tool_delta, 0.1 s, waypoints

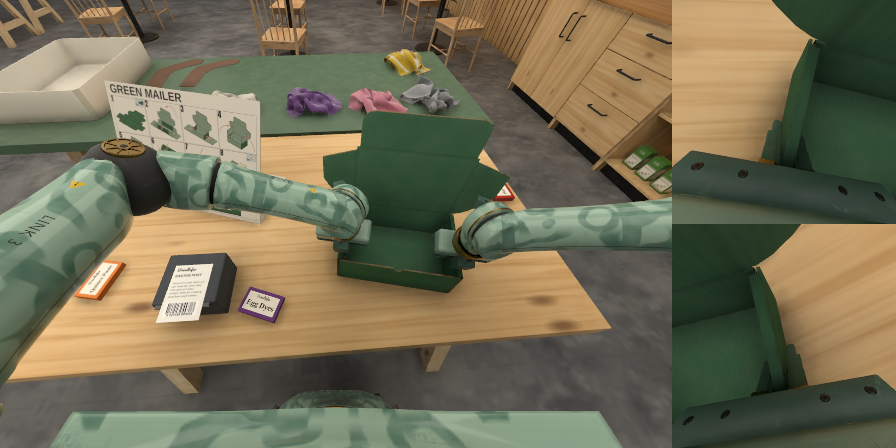R 264 511 289, 6 94 33, 99 0 -17, 10. L 22 512 329, 5 95 32, 99 0 -17, 10. Base. Head 0 53. Camera 533, 0 80 60, 100 0 0

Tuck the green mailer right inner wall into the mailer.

R497501514501501501499 L497498512501503500499 B500500500 E499500
